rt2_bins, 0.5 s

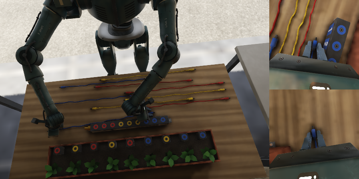R 561 -432 835, 5 -50 -86, -100 -10 0, 20. L 514 125 835, -7 50 -86, 99 12 -1, 20. Base. Camera 748 55 1729, -40 0 -92, 9 100 -4

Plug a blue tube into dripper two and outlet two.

0 128 128 131 127 128 128 255 128 128 129 128 127 128 255 128 128 128
